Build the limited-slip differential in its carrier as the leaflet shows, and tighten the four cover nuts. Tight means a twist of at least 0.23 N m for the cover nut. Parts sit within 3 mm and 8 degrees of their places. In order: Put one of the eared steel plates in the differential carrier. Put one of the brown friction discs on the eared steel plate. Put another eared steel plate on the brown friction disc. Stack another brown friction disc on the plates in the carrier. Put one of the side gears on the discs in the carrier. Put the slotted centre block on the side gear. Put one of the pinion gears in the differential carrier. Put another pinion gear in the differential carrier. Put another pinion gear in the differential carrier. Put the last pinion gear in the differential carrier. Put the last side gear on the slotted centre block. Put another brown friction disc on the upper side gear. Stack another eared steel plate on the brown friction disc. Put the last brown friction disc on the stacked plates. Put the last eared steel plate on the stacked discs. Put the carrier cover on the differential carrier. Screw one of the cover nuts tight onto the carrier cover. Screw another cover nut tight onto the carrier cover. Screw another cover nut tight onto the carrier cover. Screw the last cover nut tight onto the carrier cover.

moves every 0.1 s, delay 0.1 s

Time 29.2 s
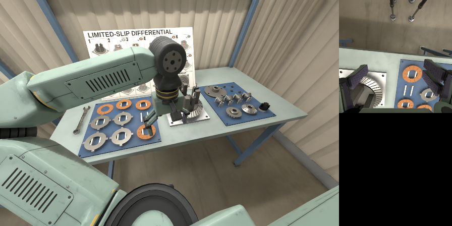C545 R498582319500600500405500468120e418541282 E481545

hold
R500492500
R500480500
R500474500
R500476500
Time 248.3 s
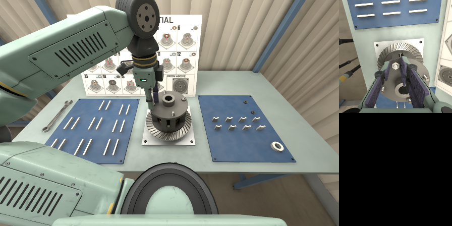C550 R484573328500600500509500600023e421536268 E500550

hold
hold
hold
R500500500500513500493
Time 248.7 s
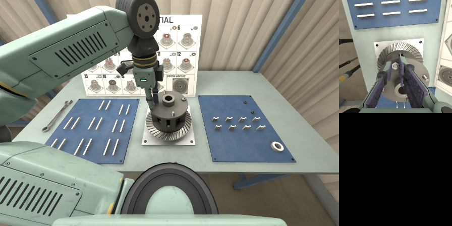C550 R484573328500600500509500600017e421536268 E500550

R500500500500535500500
R500500500500552500500e495519514
R500500499500557500500e498508505
R500500499500557500500e499503501
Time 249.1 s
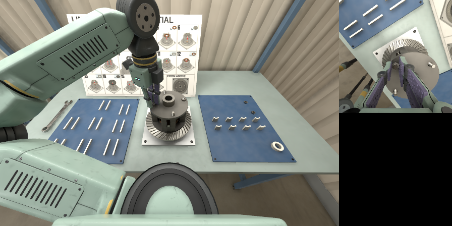C550 R484573328500600500560500580017e419542273 E500550

R500500499500556500500e499502501
R500500499500557500500e500502501
R499500499499558500500e500500500
R499500499499558500500e500500500
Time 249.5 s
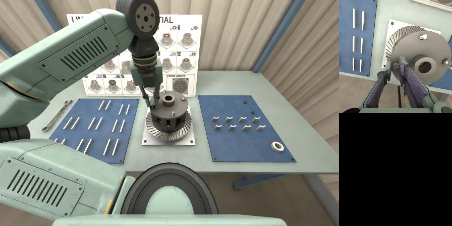C550 R484573329500600500598500520017e419543273 E500550

R499500499500557500500e501498499
R499500499500558500500e501497498
R499500499500557501500e501496498
R499500499500557501500e501497498
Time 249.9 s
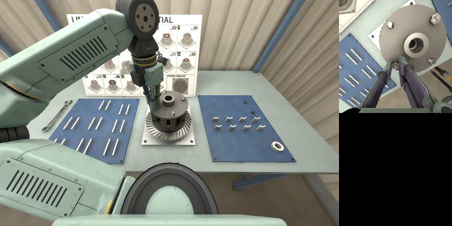C550 R484573329500600500580500440017e419543273 E500550

R499500500500557501500e500502502
R499500500500557500500e499504502
R499500500500557500500e500501501
R499500500500557501500e501497499
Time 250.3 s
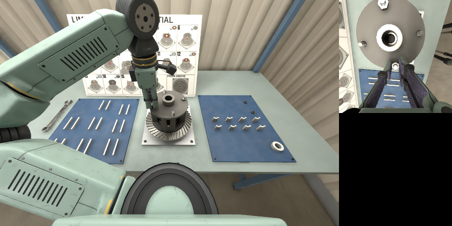C550 R484573328501600500497500400017e419543274 E500550

R499500500500556501500e501496498
R499500500500558501500e501497498
R499500500500556501500e500499499
R499500500500557500500e500500500
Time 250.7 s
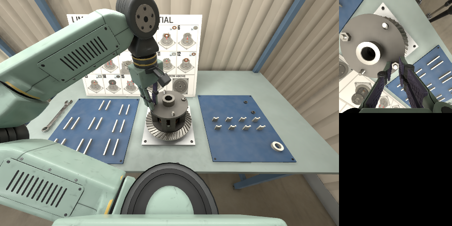C550 R484573328500600500424500435017e419542273 E500550

R499500500500557500500e500500500
R499500500500558501500e501499500
R499500500500558501500e499509508
R499500500500550500500e499507506
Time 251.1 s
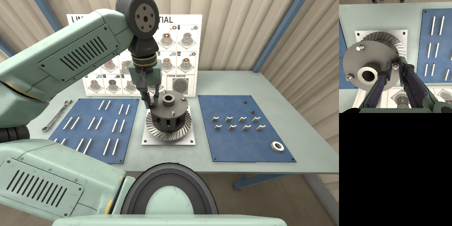C550 R484573328500600500401500513017e419543273 E500550

R499500500500539500500e499506505
R500500500500525500510
hold
hold
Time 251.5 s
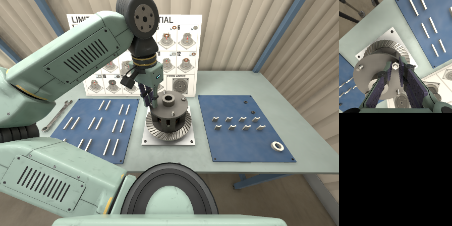C550 R484573328500600500419500559018e418546276 E500550

hold
R500500500
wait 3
R500500500500477500500e503484488
R500500500500454500500
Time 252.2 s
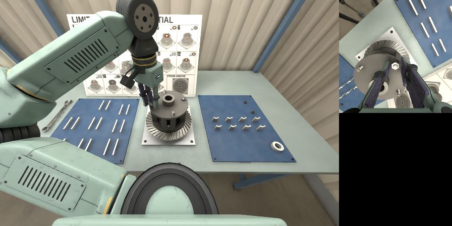C550 R484573328500600500419500559027e418547277 E500550

R500499500500443500500e506474480
R500499500500443500500e504487490
R500500500500445500500e501496497
R500500500500443500500e500498498
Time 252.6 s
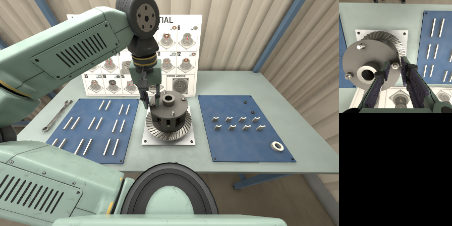C550 R484573328500600500401500490027e420538270 E500550

R500500500501443500500e500499499
R500500500500443500500e499502501
R500500500500444500500e500501500
R500500500500444500500e500502501
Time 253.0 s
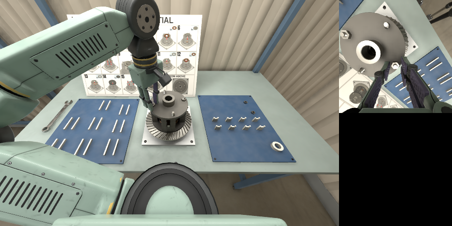C550 R484574328500600500442500419027e420537269 E500550

R500500500500442500500e500499499
R500500501500443500500e500499500
R499500500500444500500e500499499
R500500500500445500500e500501500
